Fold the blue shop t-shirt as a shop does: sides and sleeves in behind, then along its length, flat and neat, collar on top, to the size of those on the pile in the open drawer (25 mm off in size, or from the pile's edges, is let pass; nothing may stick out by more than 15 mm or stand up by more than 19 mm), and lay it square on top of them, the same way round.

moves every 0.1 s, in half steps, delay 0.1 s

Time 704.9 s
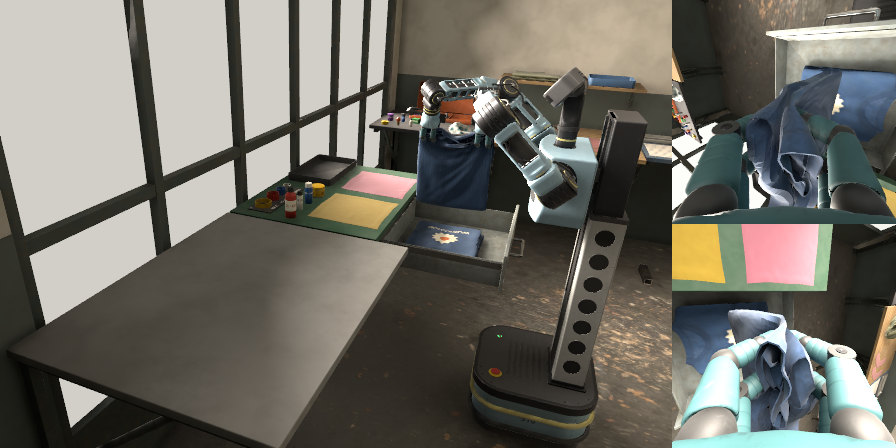C524 R591622734511585552534448578003t519490629i519509629m481511630r481492630e656578734 L638622716518585549470553420002t518509628i519490630m481489630r481509629e613577614

hold
hold
hold
hold
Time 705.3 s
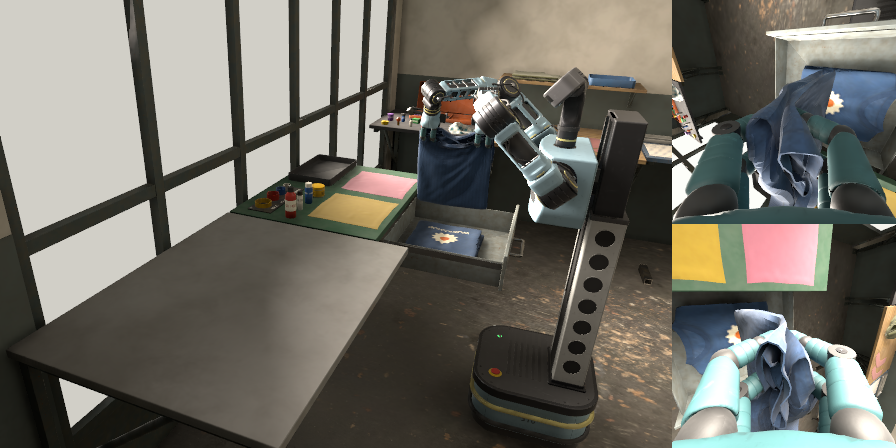C524 R591622734511585552534448578003t519490629i519509629m481511630r481492630e656578734 L638622716518585549470553420002t518509628i519490630m481489630r481509629e613577614

hold
hold
hold
hold
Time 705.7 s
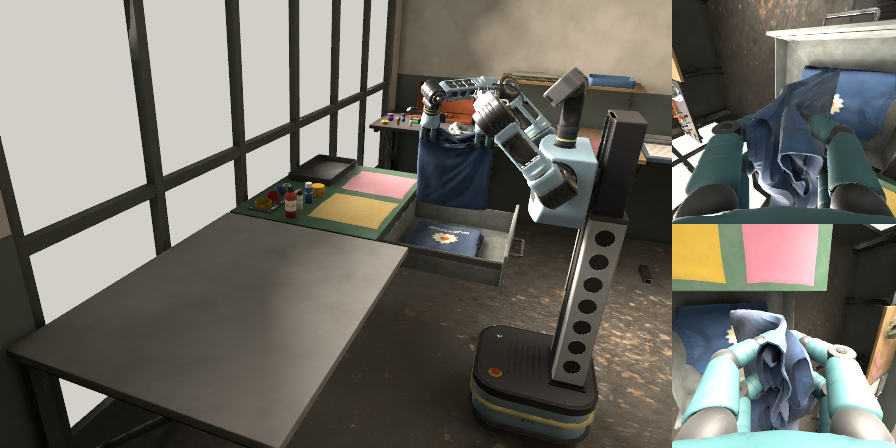C524 R591622734511585552534448578003t519490629i519509629m481511630r481492630e656578734 L638622716518585549470553420002t518509628i519490630m481489630r481509629e613577614

hold
hold
hold
R506500506 L506500506
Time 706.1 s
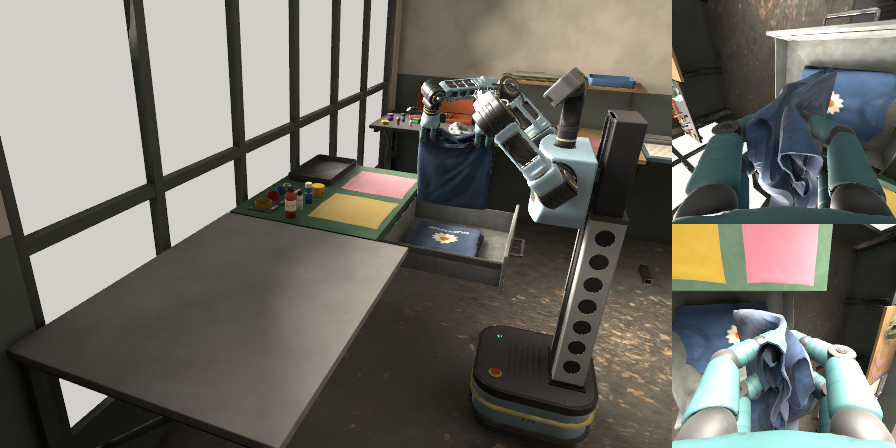C524 R591622734511585552534448578003t519490629i519509629m481511630r481492630e656578734 L638622716518585549470553420002t518509628i519490630m481489630r481509629e613577614

R509502516503500499500 L507502514503500499500
R512504525 L510504524
R511504529504502498500 L513506528504502498500
R512506532506502499500 L513508531504502498500
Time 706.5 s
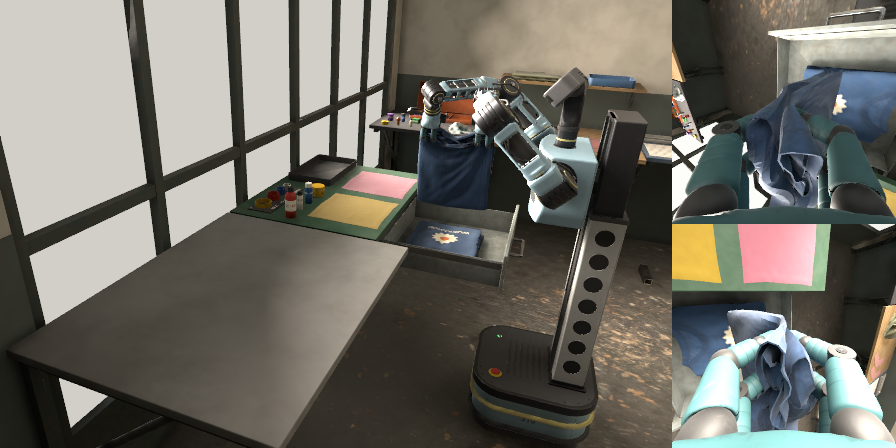C524 R592622738512584553534447578003t519490629i519509629m481511630r481492630e657578736 L639622719519584550470554421002t518509628i519490630m481489630r481509629e614577617

R513508535 L512508532
R513510535506502499500 L512510532506502499500
R514510536 L513510535
R514512536506502499500 L514512536506500499500e506508531
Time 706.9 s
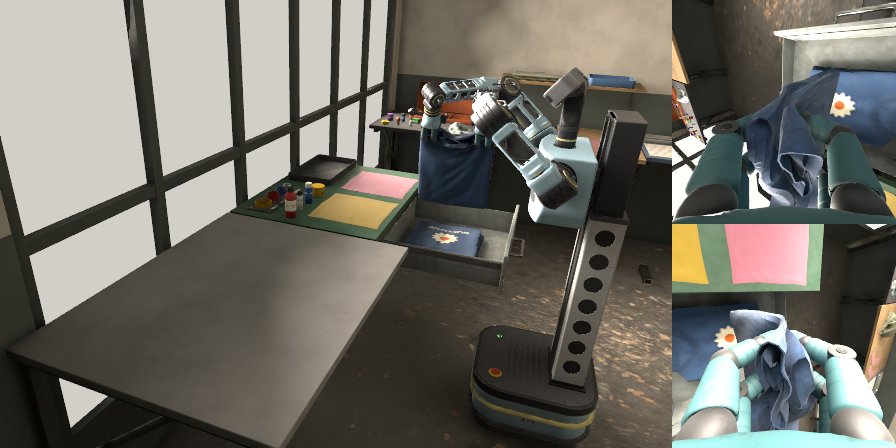C524 R594624743513583555534445576003t519490629i519509629m481511630r481492630e659578739 L641624725520583552470555422002t518509628i519490630m481489630r481508629e614579622

R516514537506502499500 L514514536506500499500e508508532
R516516537506502499500 L514516536506500499500e508510532
R516516540506502499500 L514518536507502497500e506514533
R515518539506502499500 L513520538
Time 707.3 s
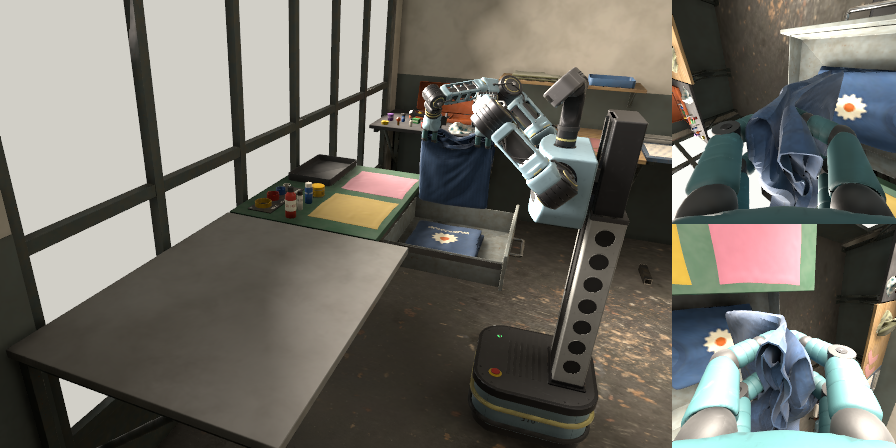C524 R596626750514581557535443574003t519490629i519509629m481511630r481492630e661578743 L643626731521582553470557424002t518509628i519490630m481489630r481508629e615580627

R516522540506502499500 L513522538507502497500
R515524539506502499500 L513522538
R515524539506502499500 L514524536507500497500
R515526539506502499500 L516526537i500528483
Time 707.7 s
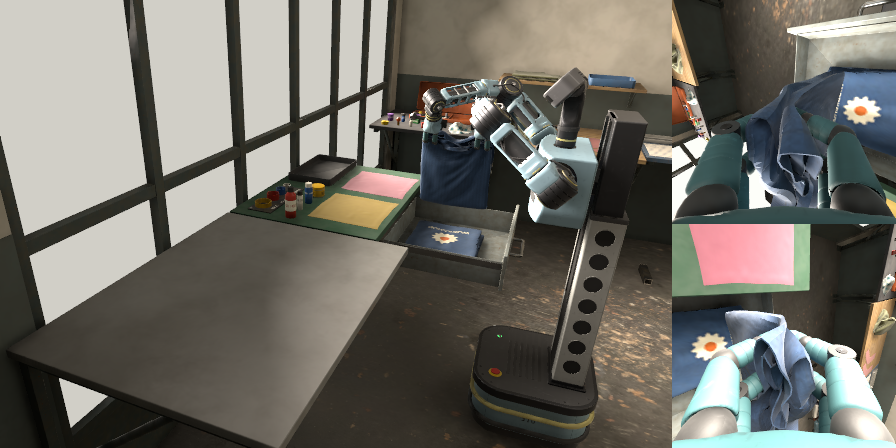C524 R598630757515580558536440572003t519490629i519509629m481511630r481492630e663580747 L645630738523580555470560426002t518509628i519490630m481489630r481508629e616583632

R515528539506500499500 L516528537507500497500
R516532540506500499500 L516530537
R516534540508500498500 L515534539507500497500
R516538540 L515538539507500497500e513522535
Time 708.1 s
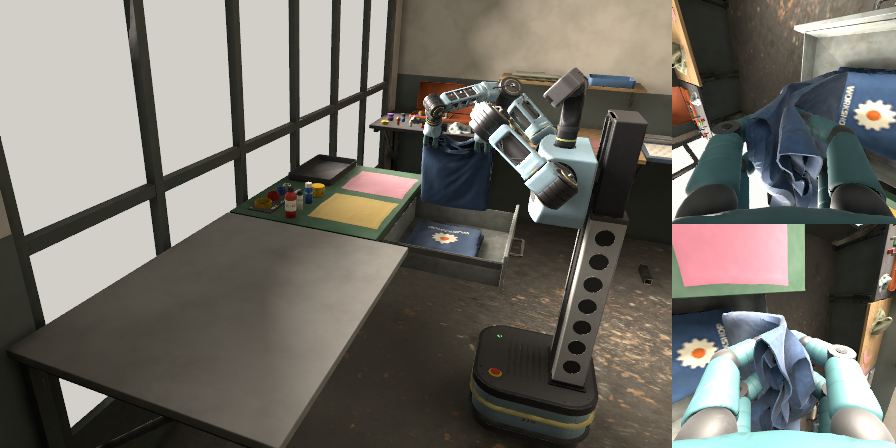C524 R601635763516578561536438570003t519490628i519509629m481511630r481492629e665581750 L647635744524579557470562427002t518509628i519490630m481489630r481508629e618587638

R516542540507500500500 L515540539508498498500e513524535
R514546536507500500500e504526529 L515544534e512524532
R511548529r500526484 L513548531506498499500e509528530
R508550520504500501500 L508548520e503526524
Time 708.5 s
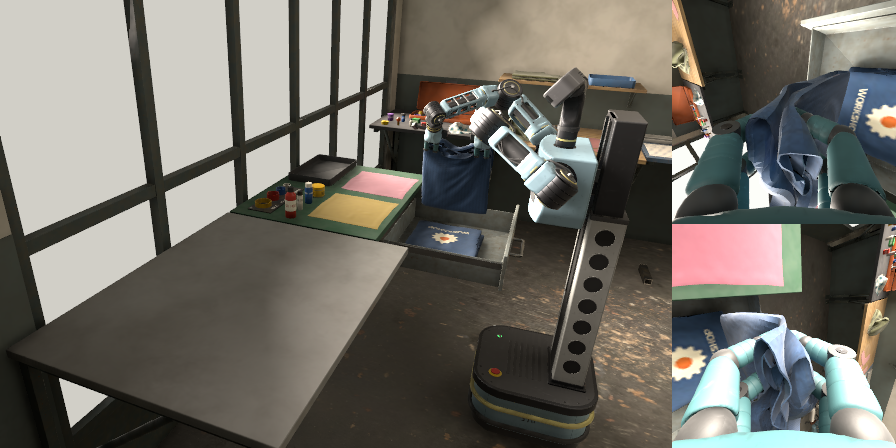C524 R603643770516576563536436568003t519490628i519509629m481511630r481492629e666584754 L649642750524577560471564429002t518509628i519490630m481489630r481508629e620591643

R506552509e493530522 L505550511e499522516
R503552499503500502500e490536522 L503552499503500499500e495520511
R502552494 L502552494e494518508
R498546489502500504500 L500548490e492516504
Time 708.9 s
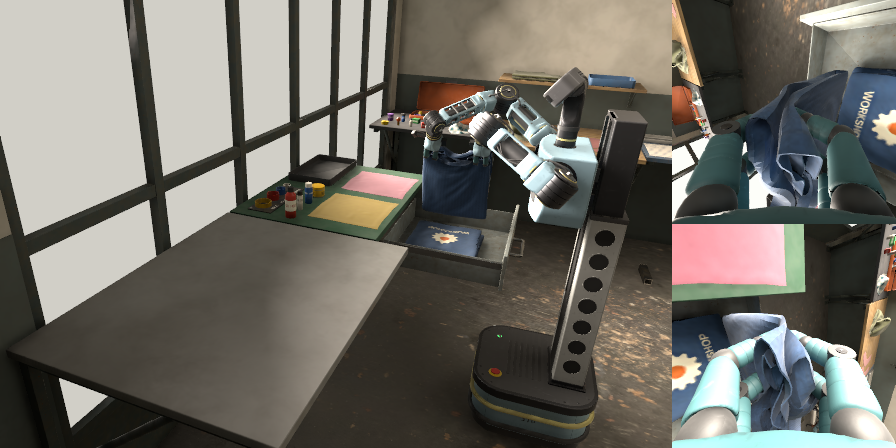C524 R603651771516575564536435567003t519490628i519509629m481511630r481492629e665589758 L650651752525576561472565430002t518508628i519490630m481489630r481508629e619594645

R497540483 L496542485e491510499
R491530470 L492532473
R488524458501500503500 L486524459
R484520448 L484522448
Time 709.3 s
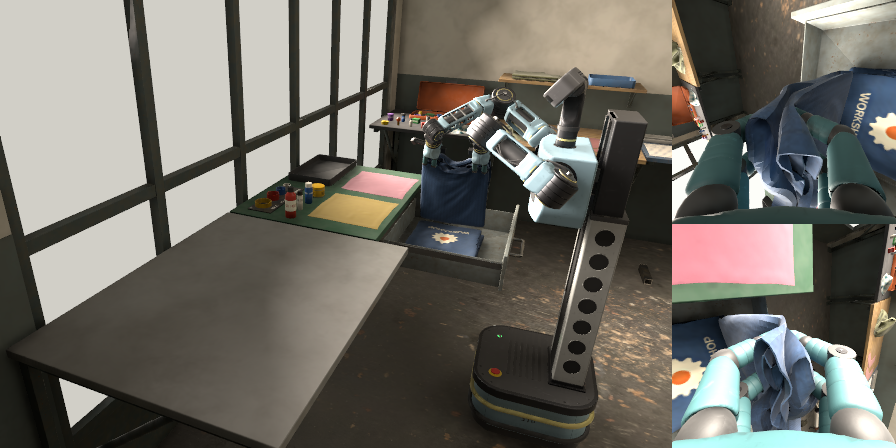C524 R602657768515575565537435566003t519490628i519509629m481511630r481492629e662591757 L649657749525575561472566430002t518508628i519490630m481489630r481508629e617594644

R482522444501500503500 L482522444
R483524447501500503500 L484524446
R483526450502500504500 L484526448
R485528451 L485528451
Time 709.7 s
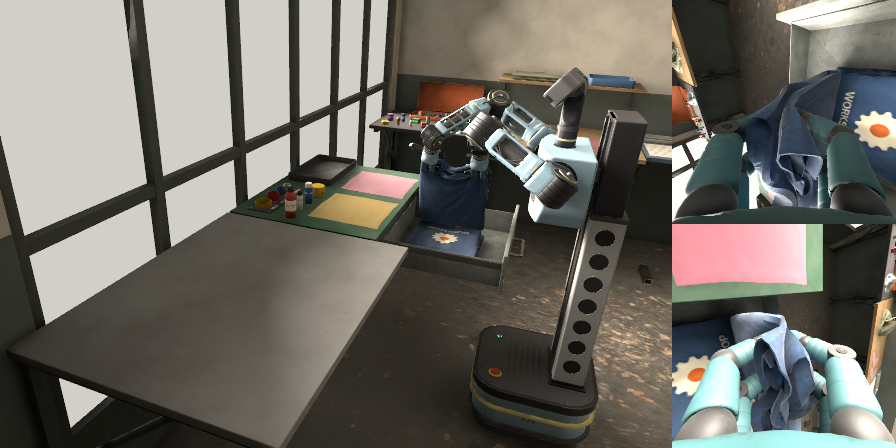C524 R599661760514575565538435566003t519490628i519509629m481511630r481492629e657593753 L646661741525575561472566430002t518508628i519490630m481489630r481508629e614592638

R486528452502500504500 L485528451
R486530452 L485530451e486494474
R487530455502500504500 L485530454e487496477
R488530458 L486530457e488496478
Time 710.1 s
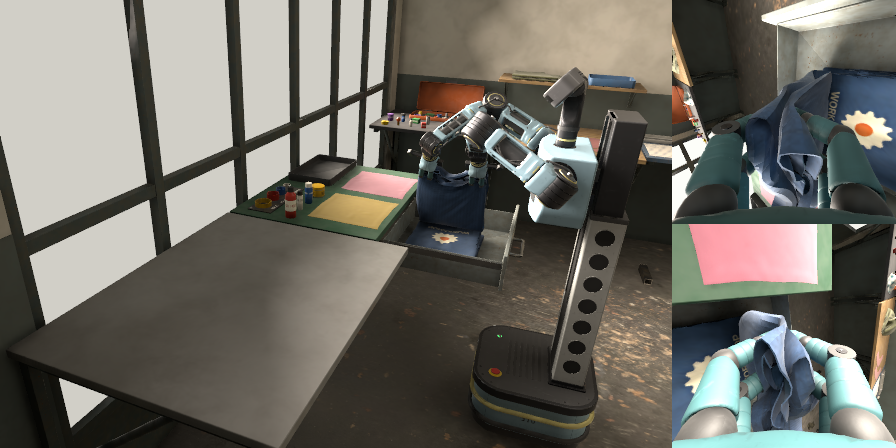C524 R596666752513574566539435565003t519490628i519509629m481511630r481492629e652595749 L643665734525575561472566430002t518508628i519490630m481489630r481508629e611591634

R486530459501498503500 L488532458e487498479
R488530461501498503500 L488530458e489500481
R488528461 L488530461e488500482
R489528463501500503500 L490530462e490502483
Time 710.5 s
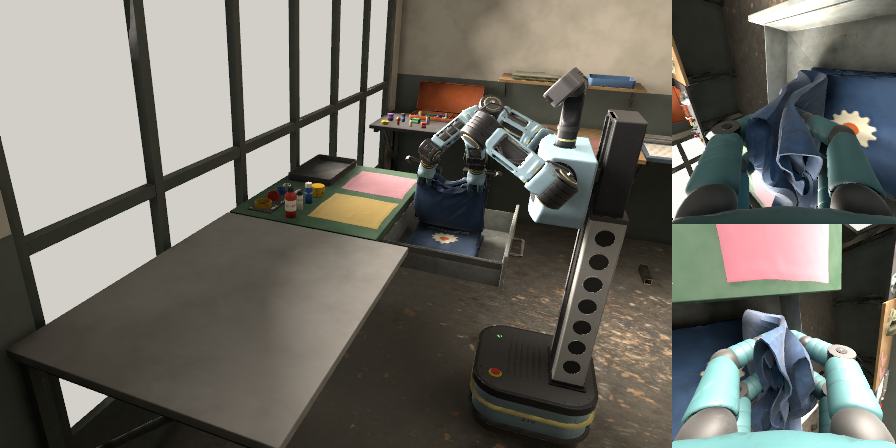C524 R594671746511574566540436565003t519490628i519509629m481511630r481492629e648598746 L641671728525575561472566430002t518508628i519490630m481489630r481508629e610590630

R490528464501500503500 L490528464e490502486
R491528467501500503500 L491528467e492502487
R492528468501500503500 L491526467e492502490
R491526470501500503500 L491526470e492504490
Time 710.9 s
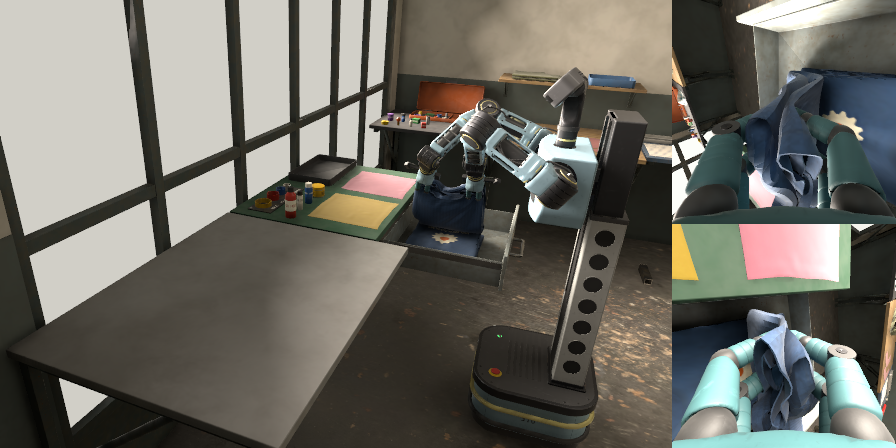C524 R592675741510574567541436565003t519490628i519509629m481511630r481492629e644601742 L639675722525575561472566430002t518508628i519490630m481489630r481508629e609590629

R493526471501500503500 L493526471e494504491
R492524473 L492526473e493504493
R492522476 L494522474e494504494
R493520478 L494522477e493504496
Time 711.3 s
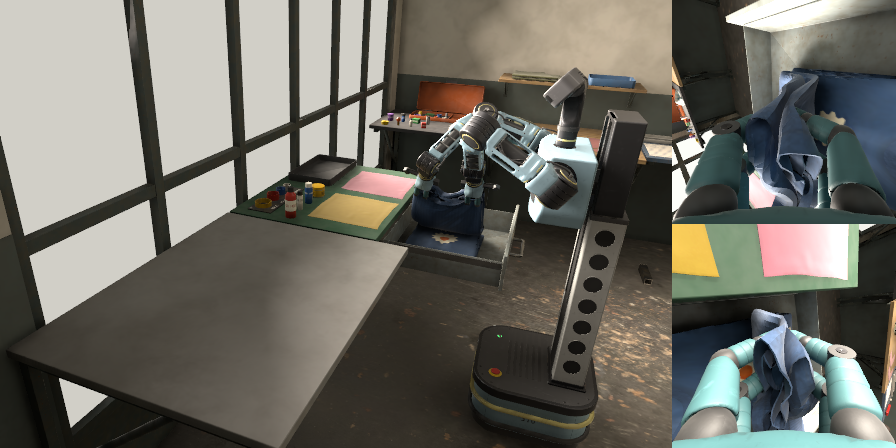C524 R591679737510574567542436565003t519490628i519509629m481511630r481492629e642604739 L637679718525575561472566430002t518508628i519490630m481489630r481508629e608589627

R495520479501500503500 L495520479e495504497
Le497504498
hold
L501502496
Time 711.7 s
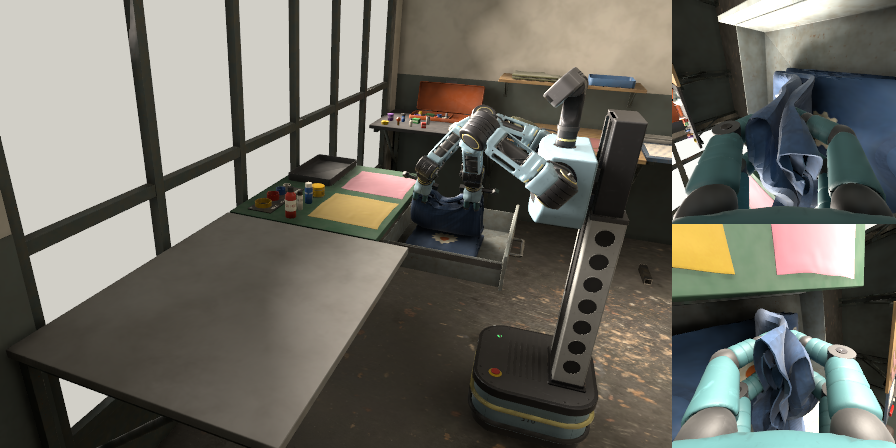C524 R590682735509574567542437565003t519490628i519509629m481511630r481492629e640605737 L636682716525575561472566430002t518508628i519490630m481489630r481508629e608589627

L502500497
hold
hold
hold
hold
R501498498
R502498497
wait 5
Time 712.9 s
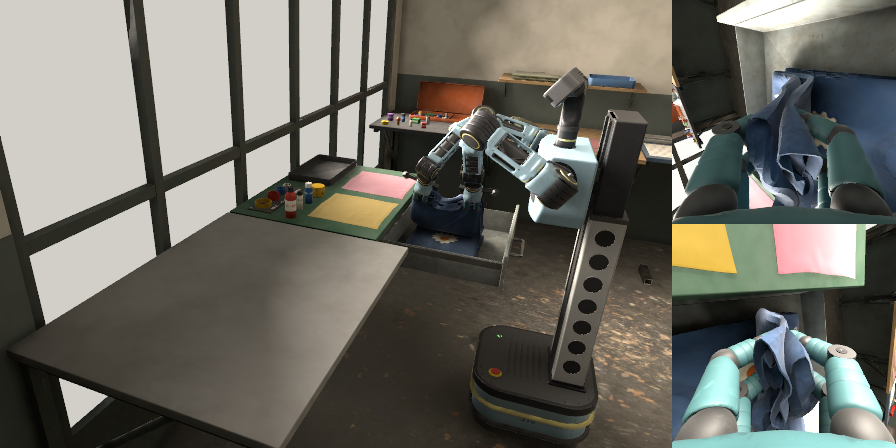C524 R590682734509574567542437565003t519490628i519509629m481511630r481492629e640605737 L636682716525575561472566430002t518508628i519490630m481489630r481508629e608589627

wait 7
R499504494503500499500 L500506493
R498510489 L499510487
R497516483503500502500 L498516482
R495518479 L496520478
R494522477502498504500 L495524475
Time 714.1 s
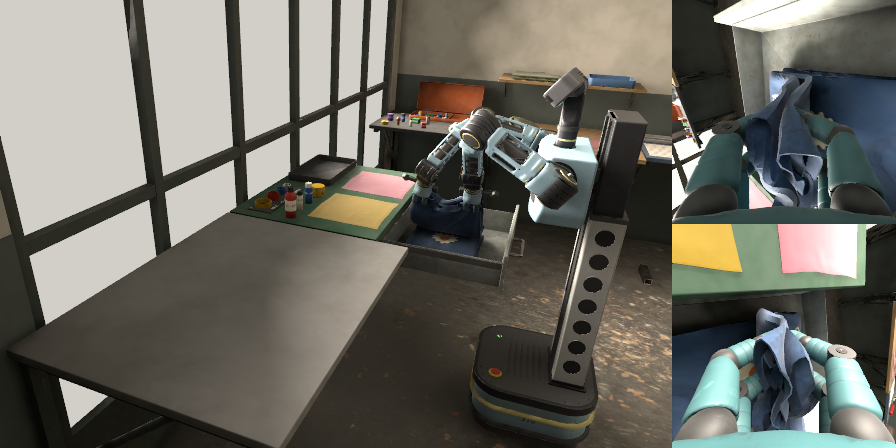C524 R589684733509573568543436564003t519490628i519509629m481511630r481492629e639607735 L636684714525575561472566430002t518508628i519490630m481489630r481508629e609589627

R495524475502498504500 L494526474
R494526474504500505500 L493528471
R493528471504500505500 L493530471
R493532471504500505500 L492532468501500498500
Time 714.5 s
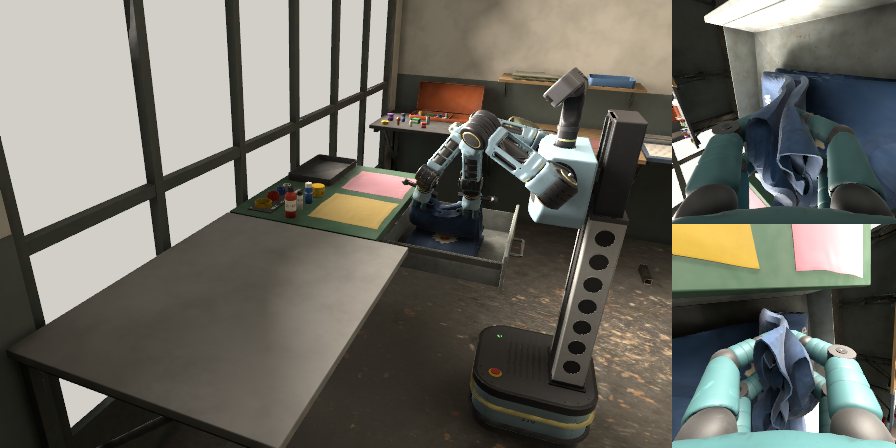C524 R588688729507572569544436563003t519490628i519509629m481511630r481492629e637610731 L634689710525575561472566430002t518508628i519490630m481489630r481508629e609589628

R491534470504500505500 L492534468
R492536468 L492536466503500499500
R491536467505500503500 L492536466
R492536466505500503500 L492536466503500499500e490518500
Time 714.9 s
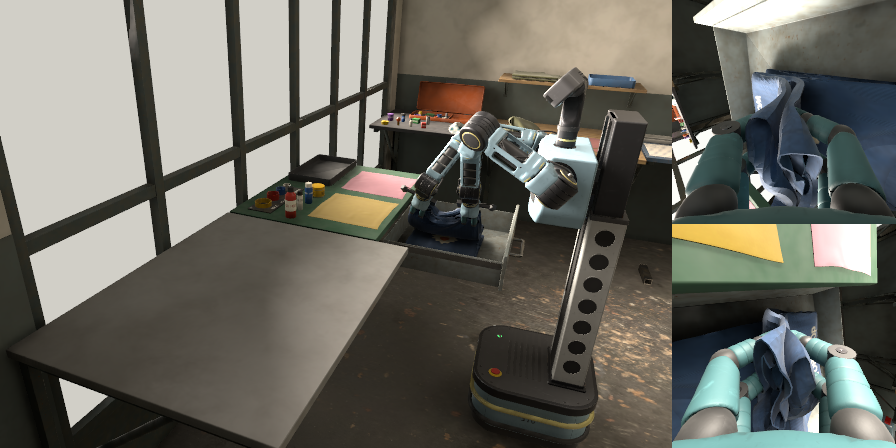C524 R586694724506571570546436561003t519490628i519509629m481511630r481492629e635615726 L633694705525574562472567431002t518508628i519490630m481489630r481508629e609590629

R492536466505500503500 L491536467e485522497
R491538467505500503500e491552467 L491538467503500499500e482526495
R491538467505500503500e494556469 L492538468503500499500e478530493
R491538470505500503500e496560471 L492538468503500499500e469540479
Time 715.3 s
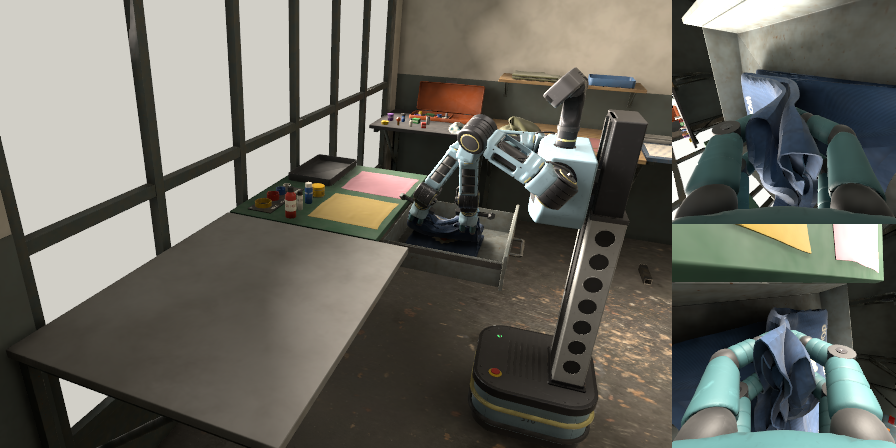C524 R584700719505569572547435559003t519490628i519509629m481511630r481492629e633623720 L631700700526573563472568432002t518508628i519490630m481489630r481508629e607593629

R492536468e500558468 L494534469503500499500e462550467
R493534471503500502500e501554467 L493532471504500498500e459554458
R495532472503500502500e502552465 L495530472e461552454
R494528477e504548466 L494528474e466548453
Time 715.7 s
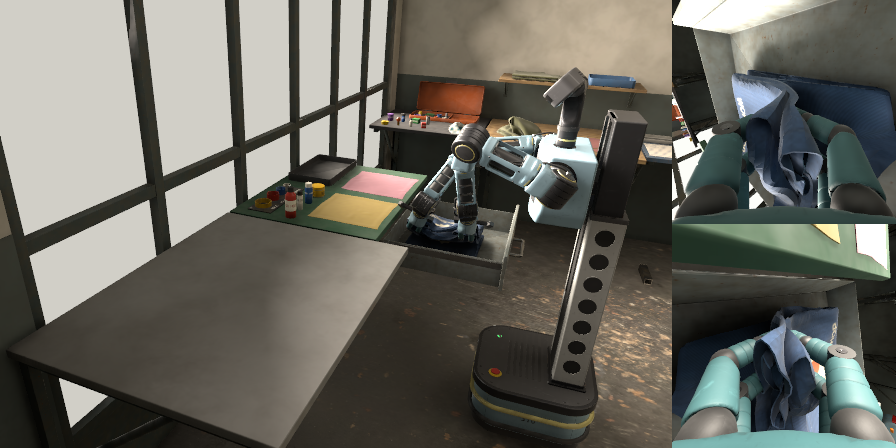C524 R583706714505568573548434558003t519490628i519509629m481511630r481492629e633631715 L630706695526572564473569433002t518508628i519490630m481489630r481508629e601600624

R496526478503500499500e505546465 L494524477e471544457
R495522479 L495522479e475540459
R496520481 L496520481503500499500e481536468
R497516483502500501500 L497516483e484530470
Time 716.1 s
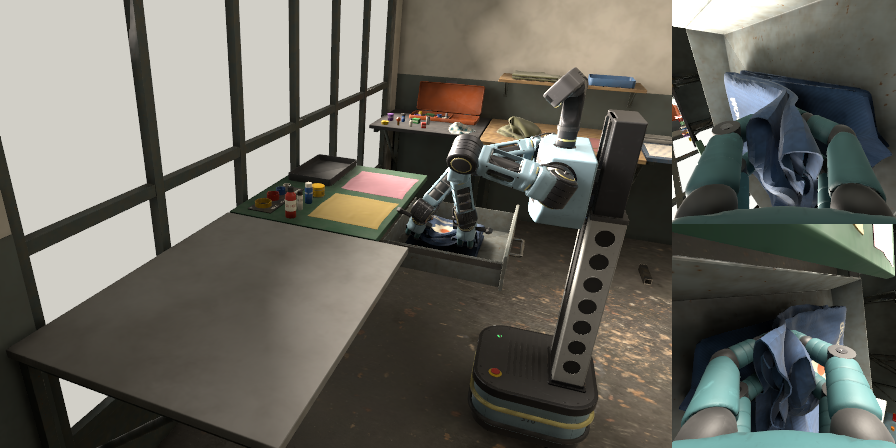C524 R582710711505567574547433557003t519490628i519509629m481511630r481492629e634637710 L628710692527572565473570434002t518508628i519490630m481489630r481508629e597606618

R497514486 L498514484e488526475
hold
hold
hold
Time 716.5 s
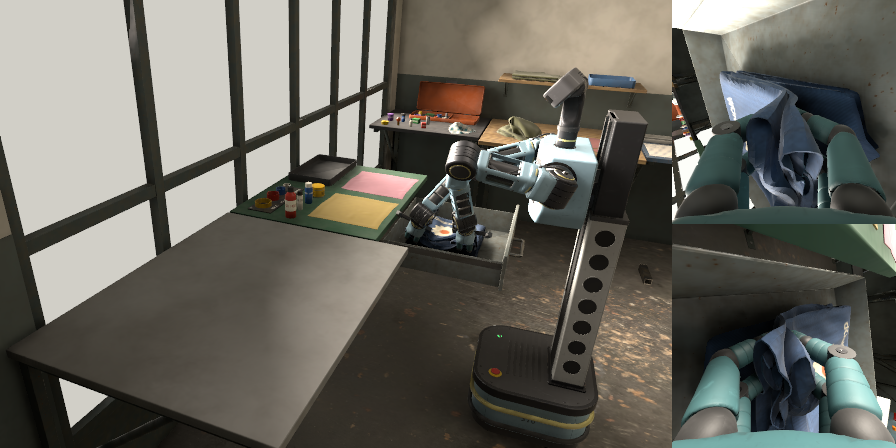C524 R581712709505567575548433557003t519490628i519509629m481511630r481492629e634639707 L628711690527571565473571435002t518508628i519490630m481489630r481508629e596609615

hold
hold
R503498499501500498500
hold
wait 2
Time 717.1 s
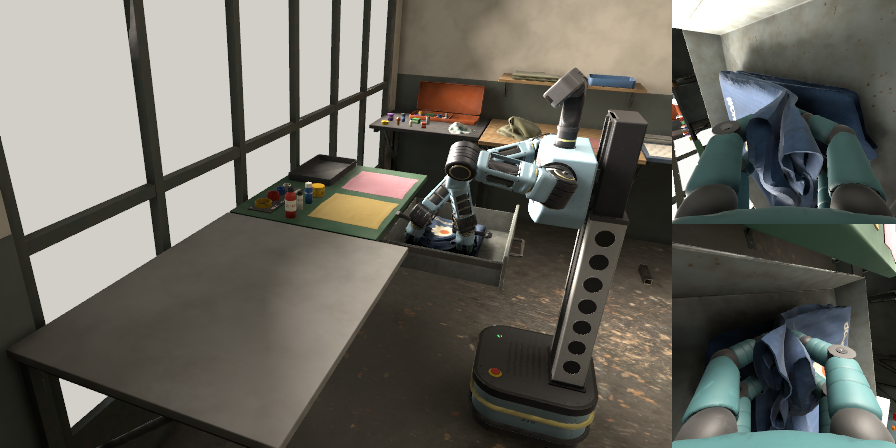C524 R581712709505566575547432556003t519490628i519509629m481511630r481492629e634640707 L628711690527571565473571434002t518508628i519490630m481489630r481508629e596609615

hold
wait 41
Le492516480
Le488526468
Le487532462
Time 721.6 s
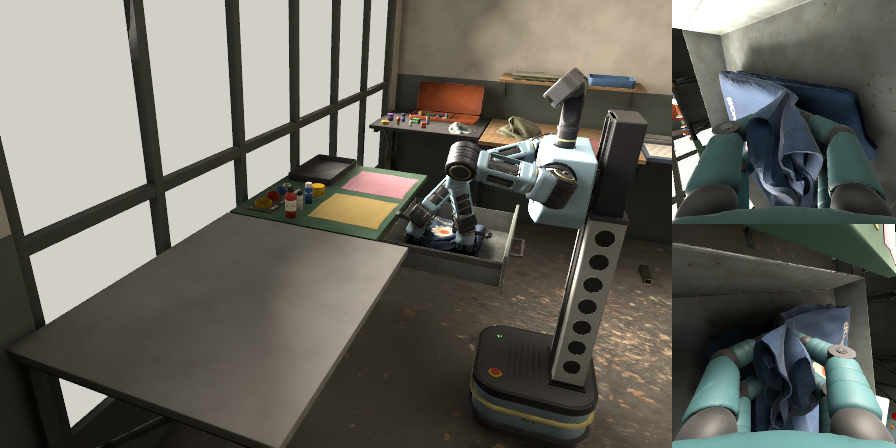C524 R581712709505566575547432556003t519490628i519509629m481511630r481492629e634640706 L628711690527571565473570434002t518508628i519490630m481489630r481508629e595610613

Le489530463
R503498502 L503498502
R504490508 L506492506
R507482514 L508484513
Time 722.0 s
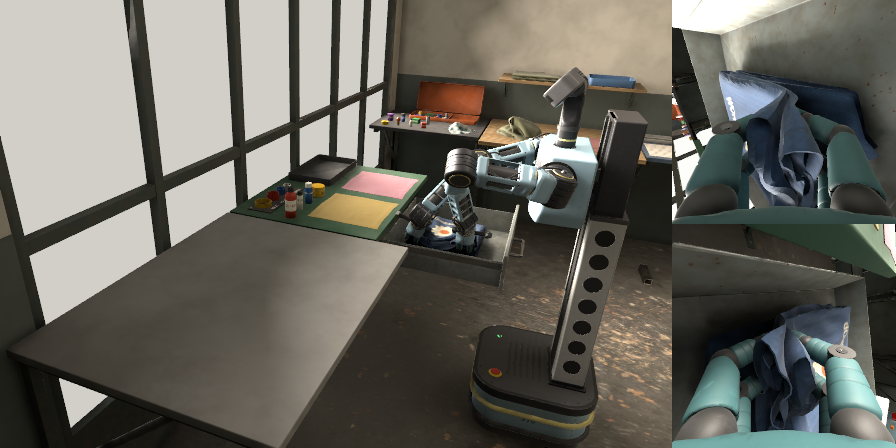C524 R581712709505566575547432556003t519490628i519509629m481511630r481492629e634639707 L628711690527571565473570434002t518508628i519490630m481489630r481508629e594614610

R508474520497500501500e493480539 L508476520
R509468526e495476547 L510470524
R511464529 L511466527497498501500
R513460531497500498500 L511462529
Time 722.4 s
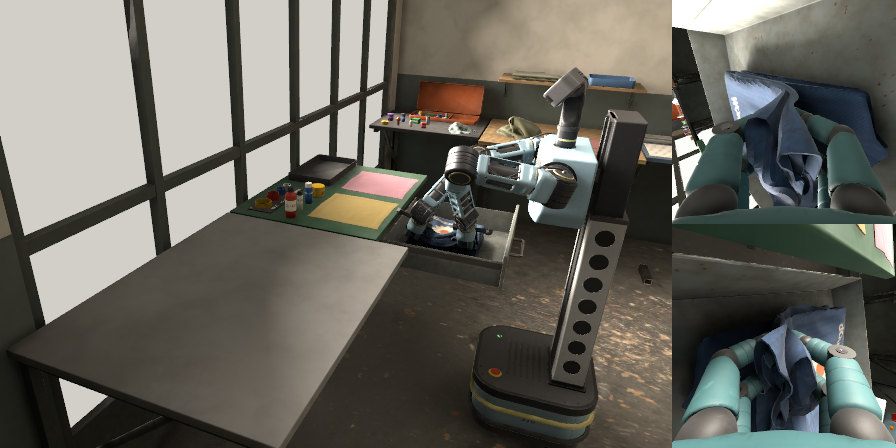C524 R582708712505567574547433557003t519490628i519509629m481511630r481492629e633635714 L629708693527571565473570434002t518508628i519490630m481489630r481508629e595609613

R514456533 L514460533
R514454536 L514456536e523456535
R516450540498500496500 L515452539
R517448543496500495500 L517448543
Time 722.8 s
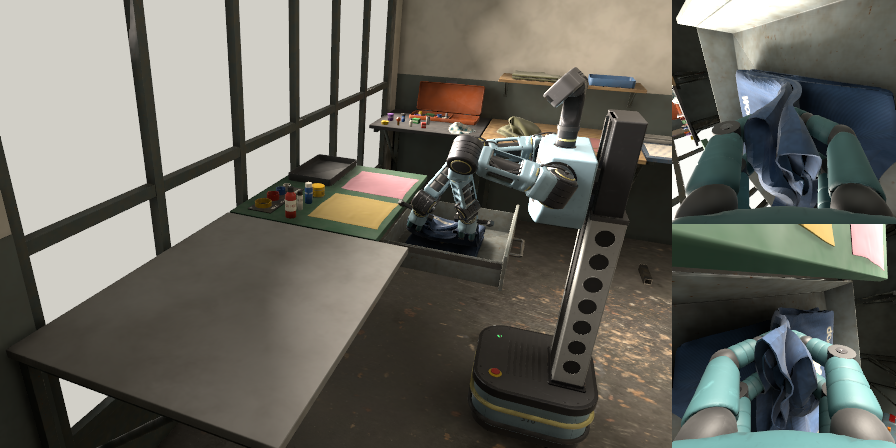C524 R584701717506568573547434558003t519490628i519509629m481511630r481492629e634629723 L630702698526572564473570433002t518508628i519490630m481489630r481508629e599602619

R519444544496500495500 L517444546499500502500
R517442546496500495500 L518442548
R518440548497502493500 L519438551
R519438551496502492500 L520438552
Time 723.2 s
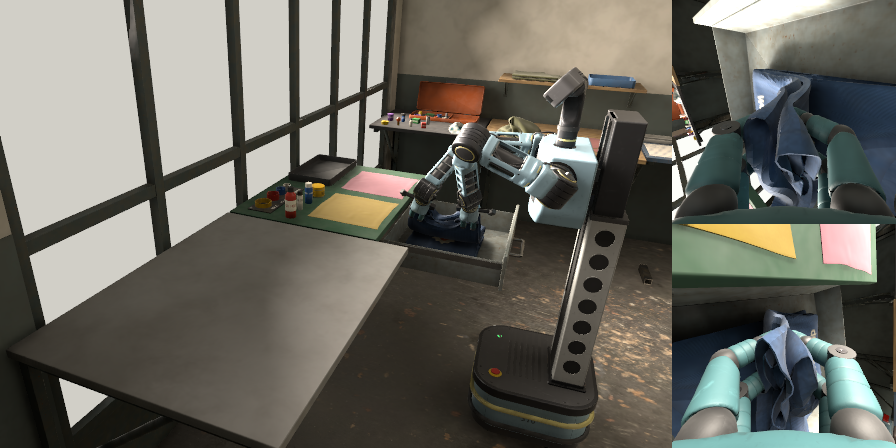C524 R586693724507570571545434560003t519490628i519509629m481511630r481492629e636622732 L633693705526573564473569433002t518508628i519490630m481489630r481508629e604594624

R519436554496500492500 L521436555500500500500
R519436554496500492500 L521436555
R521436555497500493500 L522434556e524476518
R521436558499500494500 L523434559e520484516
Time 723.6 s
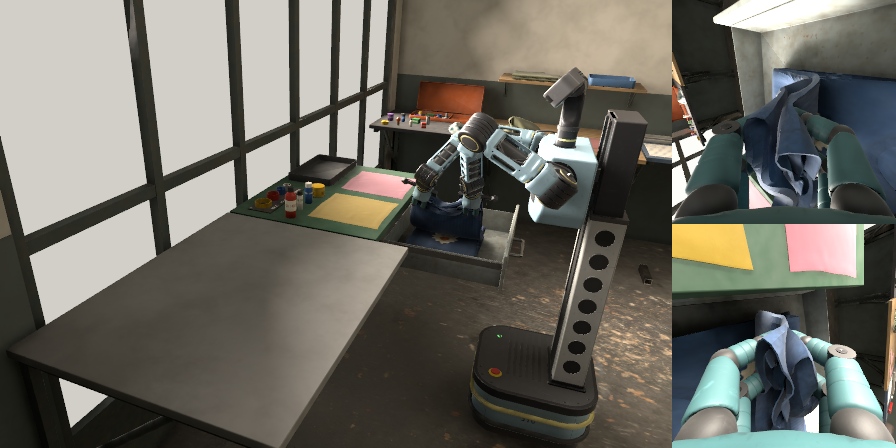C524 R589683733510571569542434562003t519490628i519509629m481511630r481492629e640615740 L636683714526573563473568432002t518508628i519490630m481489630r481508629e609589627

R523436559499500494500e533456544 L523436562e518490520
R525436560499500494500e534446535 L523436562e514496519
R525438560499500494500e535446534 L525438563
R525440560499502494500 L523438562
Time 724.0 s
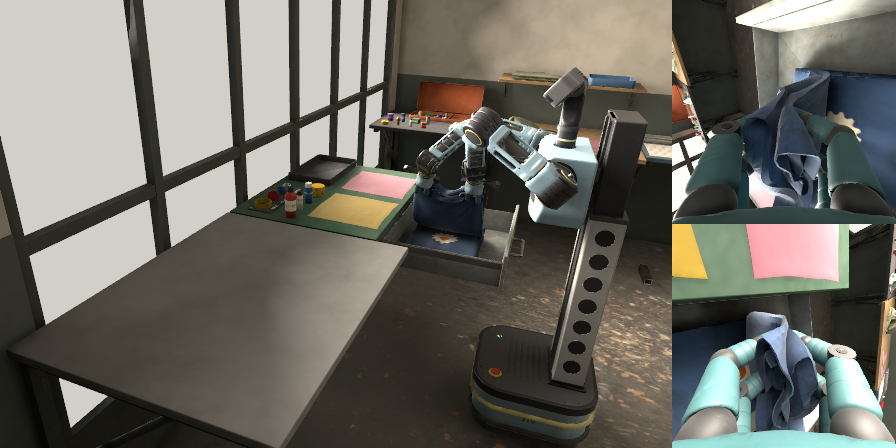C524 R593673742512572569540433563003t519490628i519509629m481511630r481492629e646607748 L640673724526573563473568432002t518508628i519490630m481489630r481508629e612587630

R525440560 L523440562
R525442560501500496500 L523442559
R523442559501500496500 L524444557
R521444555499500494500 L524444555e509514526
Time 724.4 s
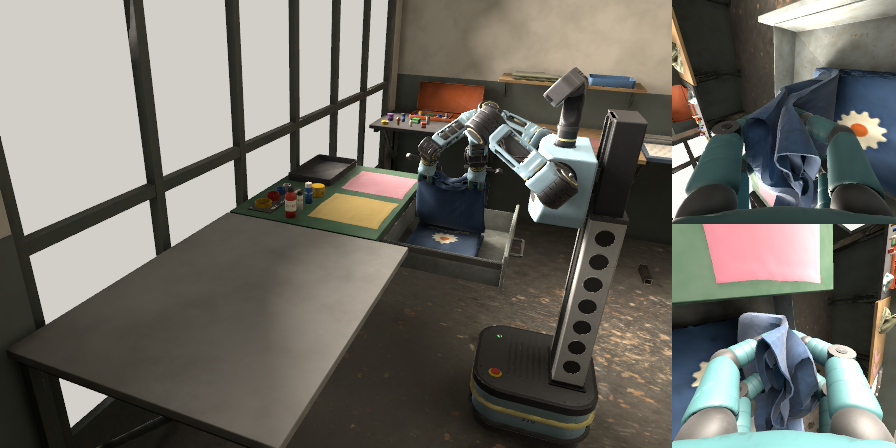C524 R596664752513572568539433563003t519490628i519509629m481511630r481492629e652602754 L643664734526573563473568432002t518508628i519490630m481489630r481508629e614587634

R520442552500500493500 L520444552
R520442549 L520444549503500499500
R519446547502500494500 L517448546504500498500
R519454544 L519454544
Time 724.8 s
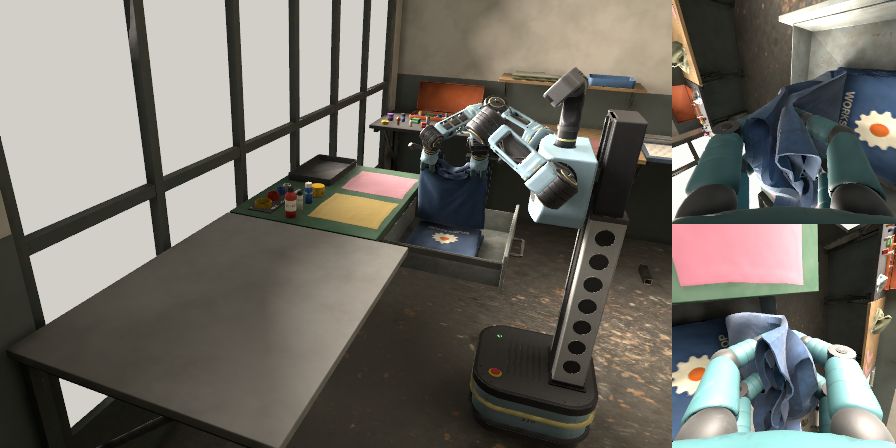C524 R599656761516572568537432564003t519490628i519509629m481511630r481492629e658598758 L646656743526573563473568432002t518508628i519490630m481489630r481508629e616589638

R518466541502502497500 L516466540
R518476538 L518478538503500499500e507524529
R515486534 L515490534
R515494532 L515496532
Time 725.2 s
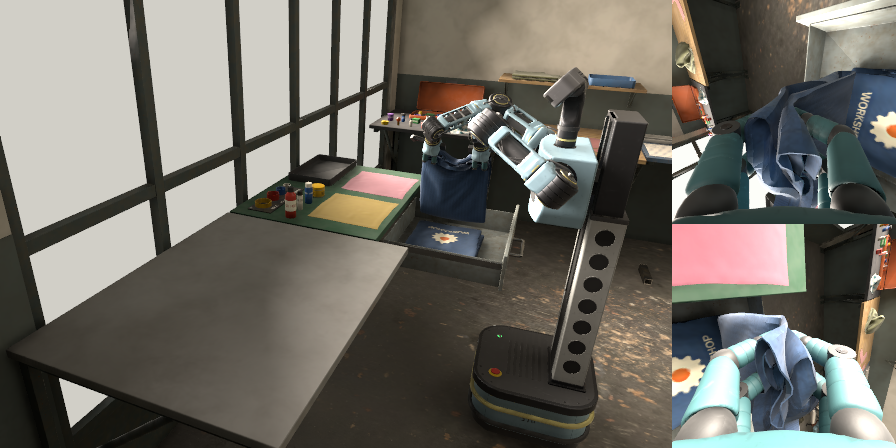C524 R602651768517572568536431563003t519490628i519509629m481511630r481492629e662597760 L649651749526572564473569433002t518508628i519490630m481489630r481508629e618591642

R513500528 L514500526
R512502525 L512502522
R509502516 L510502514
R504500508501498498500
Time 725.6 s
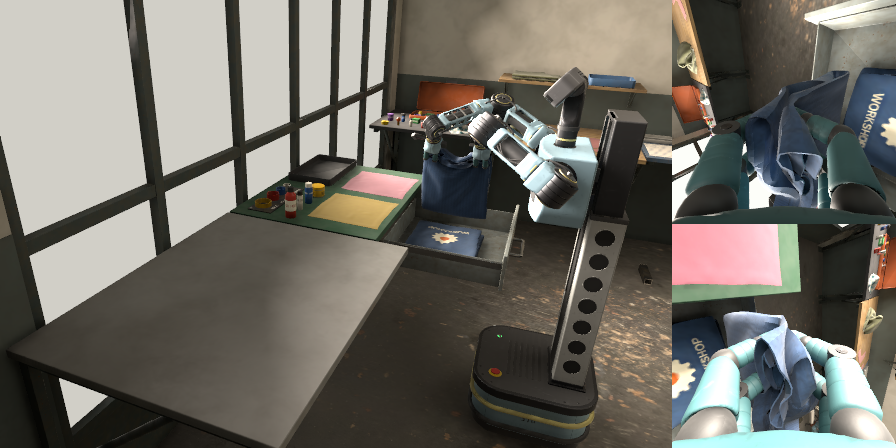C524 R604651773518571568536431563003t519490628i519509629m481511630r481492629e665597763 L651651754526572564473569433002t518508628i519490630m481489630r481508629e620594646

hold
R501498498
hold
hold
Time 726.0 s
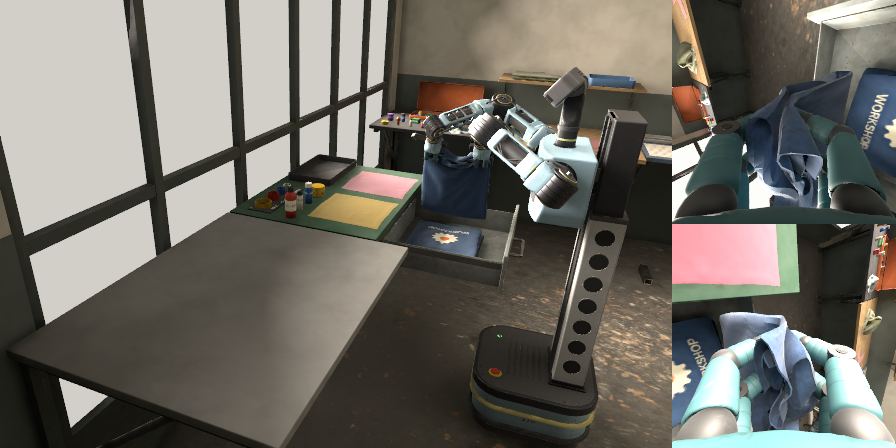C524 R604651773517571568535431563003t519490628i519509629m481511630r481492629e665597763 L651651755526572564473569433002t518508628i519490630m481489630r481508629e620594646

hold
hold
hold
R501498496
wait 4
R504504498 L501504496
R504510498501500503500 L501510496
R502516497 L501516496
R501518496 L502518494
